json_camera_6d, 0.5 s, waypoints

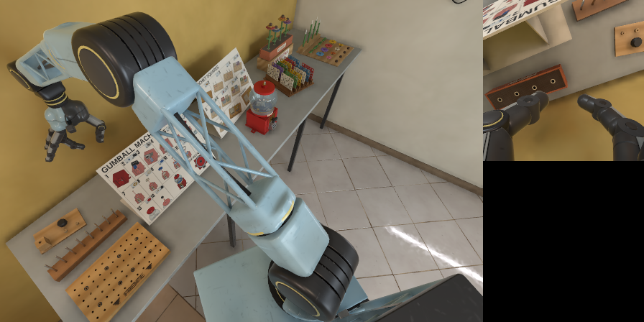R -551 -71 852, 1 61 79, -87 40 -29, 40, tips 0 -33 176, 30 125 157, 0 30 178, -30 125 157. Base. Camera 920, 0 -60 -80
{"arm": {"position": [-0.551, -0.071, 0.852], "rotation": [0.495, 0.686, -0.532, -0.869, 0.399, -0.294], "gripper": 0.040, "thumb": [0.000, -0.033, 0.176], "index": [0.030, 0.125, 0.157], "middle": [0.000, 0.030, 0.178], "ring": [-0.030, 0.125, 0.157]}, "base": [0.000, 0.000, 0.000]}

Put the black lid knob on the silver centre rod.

{"arm": {"position": [-0.654, 0.107, 0.857], "rotation": [0.494, 0.690, -0.529, -0.869, 0.394, -0.298], "gripper": 0.041, "thumb": [0.000, -0.033, 0.176], "index": [0.030, 0.125, 0.157], "middle": [0.000, 0.031, 0.178], "ring": [-0.030, 0.125, 0.156]}, "base": [0.000, 0.000, 0.000]}
